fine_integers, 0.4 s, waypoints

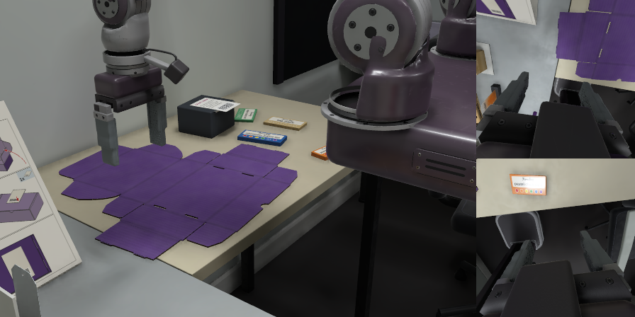R 298 -375 166, 0 -1 -100, 7 -100 1, 82. L 415 274 210, 1 1 -100, 1 -100 -1, 89. Base. Camera -216 809 543, 57 -72 -40, -79 -62 -1
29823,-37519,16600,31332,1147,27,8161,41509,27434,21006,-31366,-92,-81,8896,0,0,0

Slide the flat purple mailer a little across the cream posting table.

40169,-31120,17778,29654,9170,593,5399,47638,25931,20774,-31339,-697,-1062,4711,-16,-5,-2
